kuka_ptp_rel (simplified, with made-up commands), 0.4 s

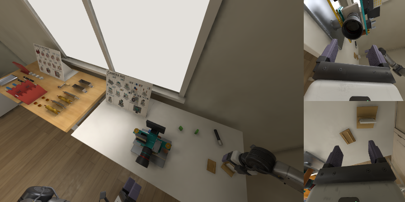R joints 84 78 -117 120 -109 63 79, 356 -408 139, 0 0 -100, -53 -85 0, 70. L joints 7 44 -100 129 -89 -77 -25, 191 94 140, 94 -34 -4, -14 -48 87, 82. Torso joints 458. Base. Camera 233 12 779, 59 9 -80, 16 -99 0

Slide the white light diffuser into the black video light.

R: PTP_REL {A1 -6.58, A2 0.14, A3 -1.67, A4 -8.38, A5 -0.91, A6 -9.32, A7 1.22}
